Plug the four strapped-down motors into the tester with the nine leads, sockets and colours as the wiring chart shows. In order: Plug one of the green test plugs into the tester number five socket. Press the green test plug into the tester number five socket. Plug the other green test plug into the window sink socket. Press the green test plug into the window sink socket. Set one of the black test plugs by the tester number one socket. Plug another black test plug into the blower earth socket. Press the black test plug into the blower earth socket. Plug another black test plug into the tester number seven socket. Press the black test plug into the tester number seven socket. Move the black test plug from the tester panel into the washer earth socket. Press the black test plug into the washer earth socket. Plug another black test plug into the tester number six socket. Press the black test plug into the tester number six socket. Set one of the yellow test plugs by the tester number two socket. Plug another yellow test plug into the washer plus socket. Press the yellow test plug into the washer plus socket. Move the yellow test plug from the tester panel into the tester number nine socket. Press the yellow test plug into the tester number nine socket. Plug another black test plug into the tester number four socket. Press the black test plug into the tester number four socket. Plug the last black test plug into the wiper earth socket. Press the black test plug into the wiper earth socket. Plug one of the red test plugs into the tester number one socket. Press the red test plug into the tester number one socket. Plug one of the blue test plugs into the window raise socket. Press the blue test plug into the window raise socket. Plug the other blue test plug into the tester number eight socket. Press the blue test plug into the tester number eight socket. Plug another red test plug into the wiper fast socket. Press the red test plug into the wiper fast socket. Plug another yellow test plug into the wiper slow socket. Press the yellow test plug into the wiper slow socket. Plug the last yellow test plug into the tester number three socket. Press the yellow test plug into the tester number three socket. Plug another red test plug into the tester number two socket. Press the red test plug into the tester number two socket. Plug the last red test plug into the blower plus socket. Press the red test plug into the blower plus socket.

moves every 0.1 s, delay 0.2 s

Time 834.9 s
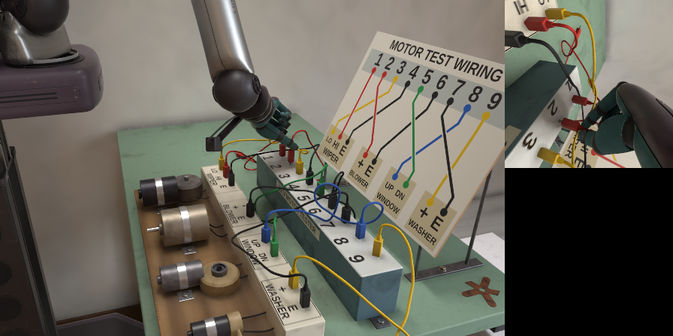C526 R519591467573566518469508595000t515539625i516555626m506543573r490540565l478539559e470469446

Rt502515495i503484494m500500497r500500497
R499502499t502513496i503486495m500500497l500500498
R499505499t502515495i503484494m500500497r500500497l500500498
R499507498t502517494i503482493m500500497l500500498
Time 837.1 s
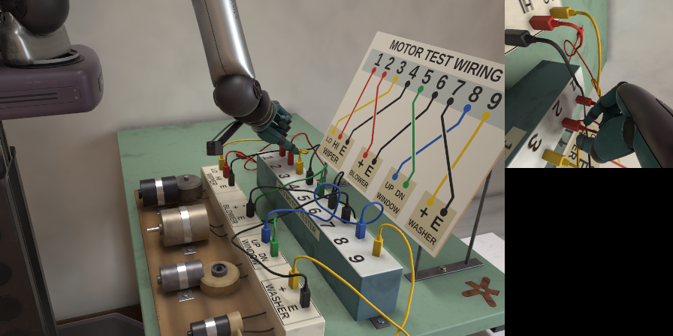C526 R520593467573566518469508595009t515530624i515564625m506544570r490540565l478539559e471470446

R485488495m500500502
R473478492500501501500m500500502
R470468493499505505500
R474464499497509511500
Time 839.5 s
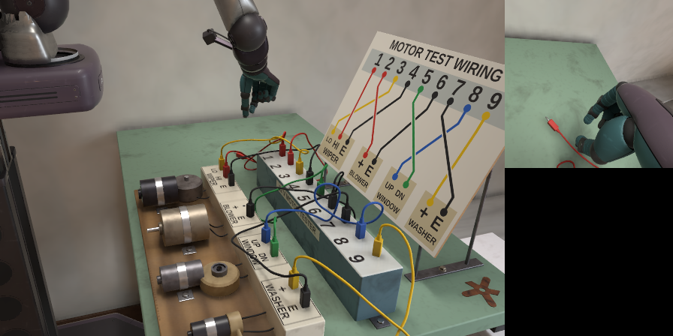C526 R497591512480597510548501588009t515530624i516564625m506544574r490541566l478539559e462460478

R499540503512516515500
R499540503512516514500
R500539502513515513500
R500536500512514512500
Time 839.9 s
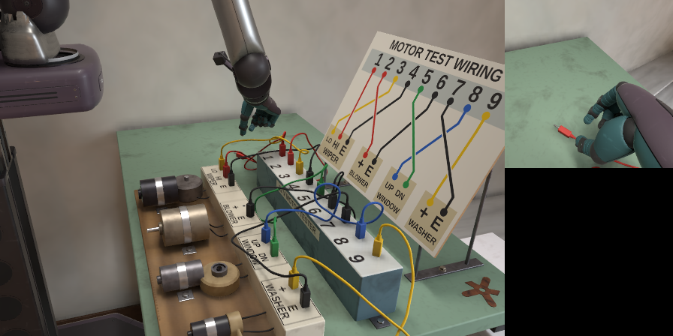C526 R497604515466590528564500577009t515530624i516564625m506544574r490541566l478539559e475475475

R499525499509510508500
R499513499
hold
hold
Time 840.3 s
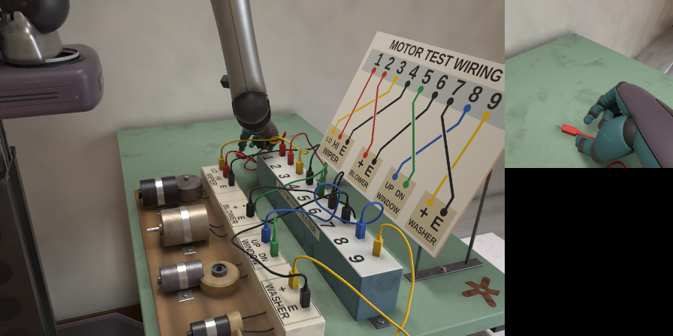C526 R497613516461582542573500568009t515530624i516564625m506544574r490541566l478539559e482487470

hold
R495506508
R492512515
R490518518
R492519513
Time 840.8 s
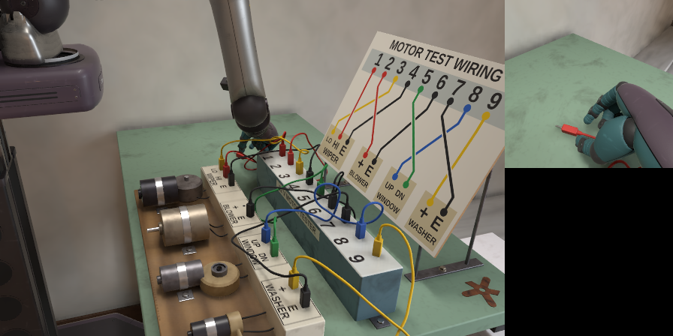C526 R496615517461582542573500568009t515530624i516564625m506544574r490541566l478539559e482489471

R495518507
R497514502
hold
Rt498501500i499499500
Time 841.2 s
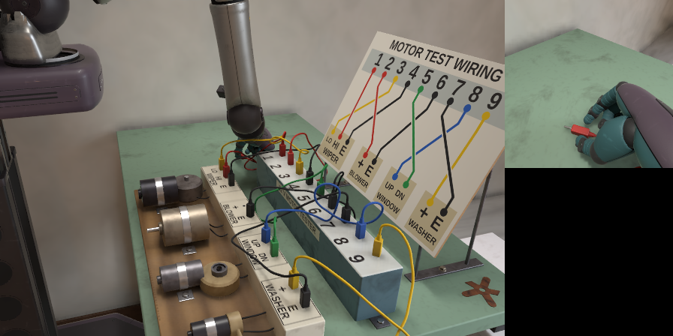C526 R494621522461582542573500568009t516530624i516564625m506544574r490541566l478539559e484494473

Rt499509498i501492498m500500499r500500498l501500499
R498505500t500517495i502484495m500500497r500500497l501500497
Rt500521493i503480493
Rt498512496i501489496m500500497r500500497
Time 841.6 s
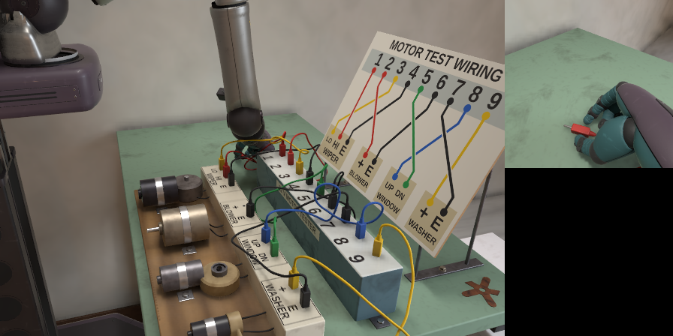C526 R494621522461582543573499568005t518533624i516562625m506544573r490541565l479539559e484495473

Rt497503499i499498499m500500497r500500497l501501498
Rt498512496i501489496m500500497l501501498
Rt501525488i504475488m500500497r500500497l500501498
Rt503536480i507465479m500500497l500500498
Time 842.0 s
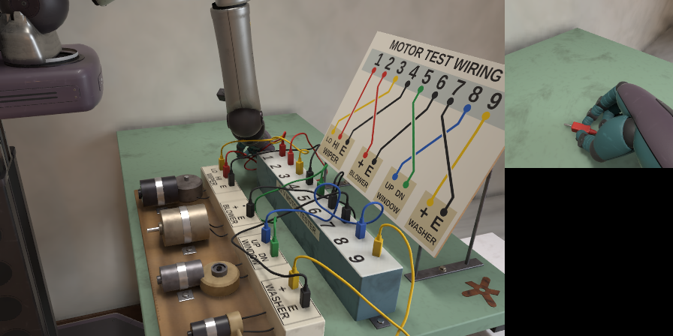C526 R494621522461582543573499568000t518536623i516559624m507544569r490540561l479540556e484495473

Ri507465479m500500497r500501497l500500498
Rm500500497l500501498
Rt503536480i507465479r500501498l500501498
Rm500501498r500501498
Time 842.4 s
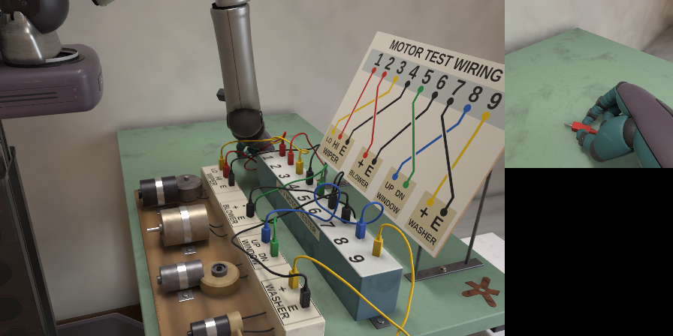C526 R494622522461582543573499568000t518538622i517558623m507544566r490541558l479540553e484495473

hold
hold
R498486498498498499500
R497468498496496497500
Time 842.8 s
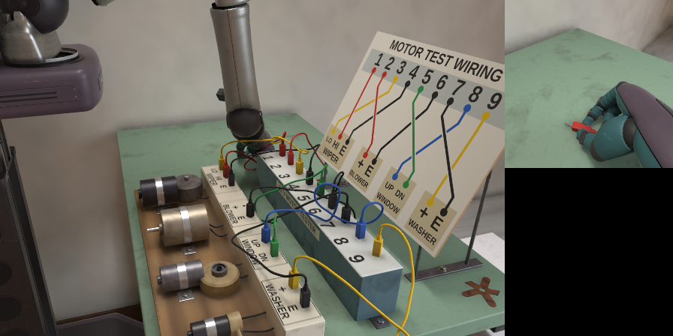C526 R494622522461581543573499568000t518538622i516558623m507545563r490542556l478541551e484495473

R497447500493492493500t502532482i507466480m500500499r500501499l500501499
R496436500490489490500t501525488i506472486
R495431500489487488500t502529485i507468483
R495431498488487487500t503533481i508465479
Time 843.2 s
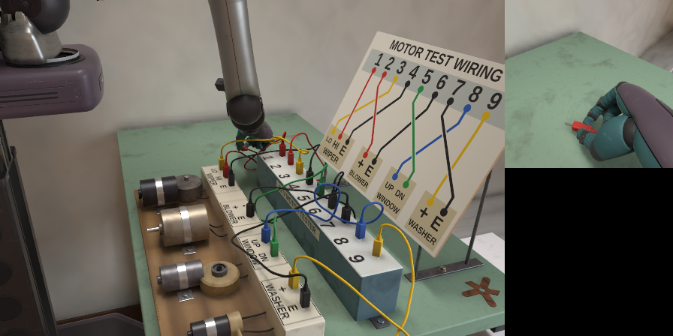C526 R493611521463586536569499572000t518538622i516558624m507545563r490542556l478542551e477479476

R495431497489487486500t503535480i508463478
R495432494489486486500
R496433488490486485500i508464477
R497436480491486485500
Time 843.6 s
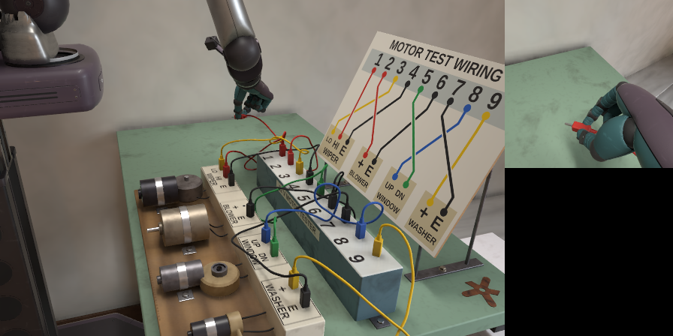C526 R493588520473594519557499582000t518538622i516558624m507545562r490543556l478542550e458456478

R499441470492486485500
R502446460492487485500
R503454452492487484500
R505461446493487483500
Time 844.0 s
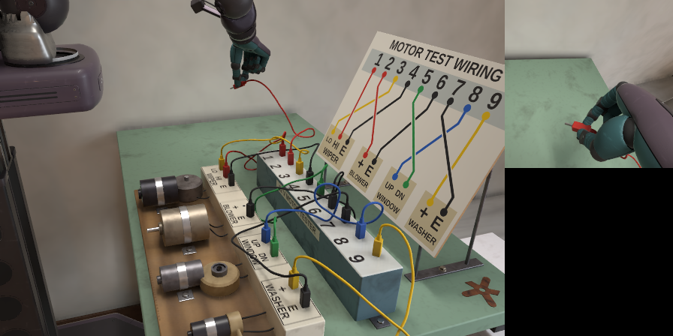C526 R493566513489599506543499590000t518538622i516558624m507545562r490543556l478542550e438442475

R505469442494486483500
R506475438495486483500
R505483435495486483500
R503492433496486483500
